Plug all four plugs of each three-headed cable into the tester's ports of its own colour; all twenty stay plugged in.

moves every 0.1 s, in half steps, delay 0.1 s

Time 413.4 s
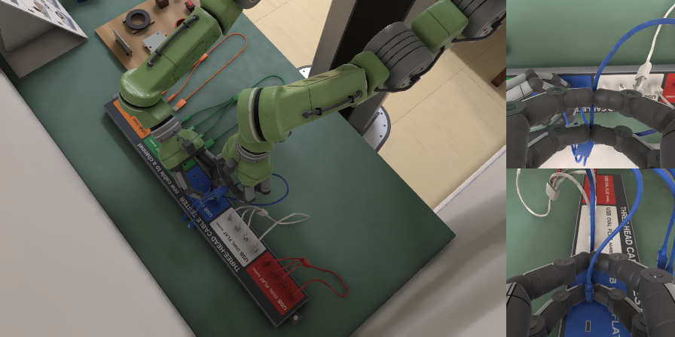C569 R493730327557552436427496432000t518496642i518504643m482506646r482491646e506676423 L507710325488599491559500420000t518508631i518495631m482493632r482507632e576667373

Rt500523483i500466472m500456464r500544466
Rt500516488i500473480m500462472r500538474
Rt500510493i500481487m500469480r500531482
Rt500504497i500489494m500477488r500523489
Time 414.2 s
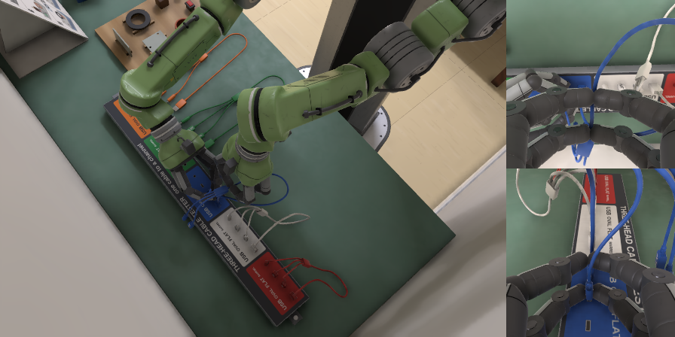C569 R493731327556552436427496432004t518488644i518508645m482508647r482489647e506676423 L507710325488599491559500420000t518508631i518495631m482493632r482507632e576667373

Rt500518491i500476485m500468480r500532482
Rt500534476i500456461m500451456r500549459
Rt500538469i500453449m500446441r500554444
Rt500532474i500458457m500448445r500552448
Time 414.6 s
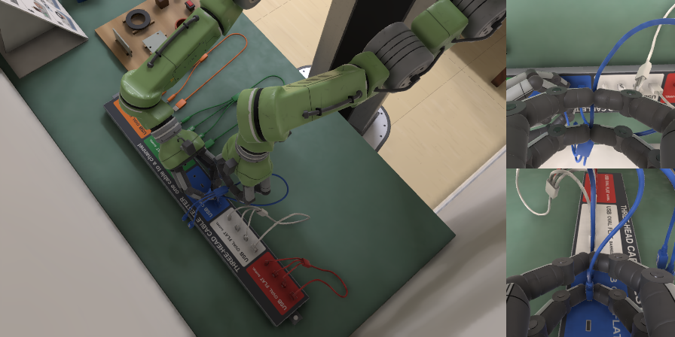C569 R493731327557552436427497432000t518495641i518504642m482506646r482491646e506676423 L507710325488599491559500420000t518508631i518495631m482493632r482507632e576667373

R500498503t500526481i500463467m500452456r500548459
R500492503t500520486i500469475m500457466r500543468
R500492503t500515490i500476483m500463474r500536476
Rt500509495i500484490m500470482r500529484
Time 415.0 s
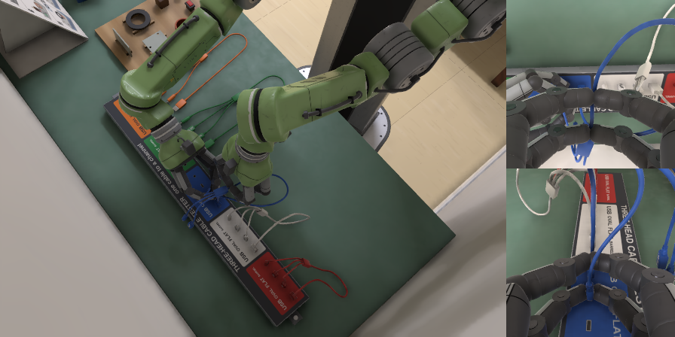C569 R493731327557552436427497432000t518495640i518504642m482507646r482491646e506676423 L507710325488599491559500420000t518508631i518495631m482493632r482507632e577667373

Rt500502498i500492496m500478489r500521490
Rt500496501i500501501m500488494r500511495
Rt500493503i500507504m500494498r500506498
Rt500494503i500508504m500494498r500505498
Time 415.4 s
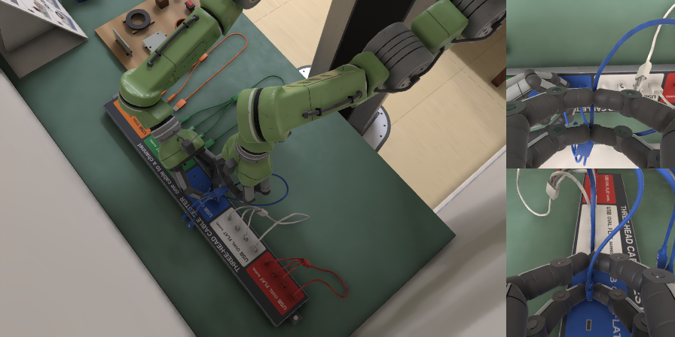C569 R493730327557552436427497432000t518491642i518506643m482508647r482489647e506676423 L507710325488599491559500420000t518508631i518495631m482493632r482507632e577667373

Rt500493503i500509504m500500499r500501499
Rt500492502i500510502m500506499r500496499
Rt500492502i500510501m500509499r500494500
R502498501t500496501i500506500m500509499r500494500
